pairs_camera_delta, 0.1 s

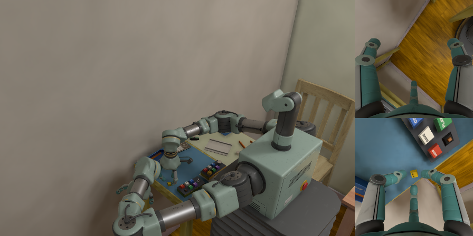R -35 287 1670, -3 83 56, -52 47 -72, 36, tips 0 -26 146, 22 13 146, -23 13 146. L -182 354 1445, -31 71 63, 88 -4 48, 142, tips 0 82 147, 71 -41 147, -71 -41 147. Base. Camera 1211, 2 -83 -56

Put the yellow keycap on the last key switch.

R: position x=+0 y=+6 z=+4 rotation rx=+0.0 ry=+0.5 rz=+0.0 grip=+1 thumb thumb_x=+0 thumb_y=-1 thumb_z=+0 index index_x=+0 index_y=+0 index_z=+0 middle middle_x=+0 middle_y=+1 middle_z=+0 | L: position x=+1 y=-1 z=+0 rotation rx=+0.0 ry=+0.0 rz=+0.1 | base forward=+0 left=+0 turn_left=+0.0
